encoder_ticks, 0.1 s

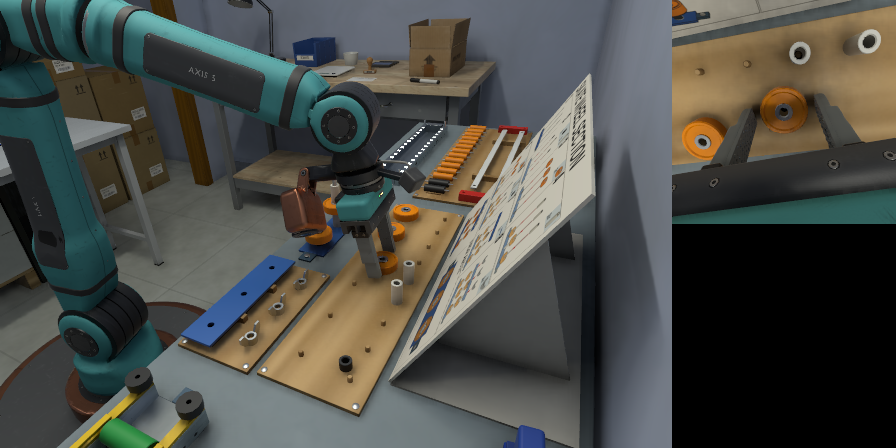R joints -12 -1 110 -2 58 -170, 668 117 18, 21 1 -98, 4 -100 0, 63. Camera 869 -404 397, -41 77 -49, 90 43 -6
1916,2040,3302,2022,2712,118,63

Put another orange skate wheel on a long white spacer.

1916,2039,3302,2022,2713,118,37
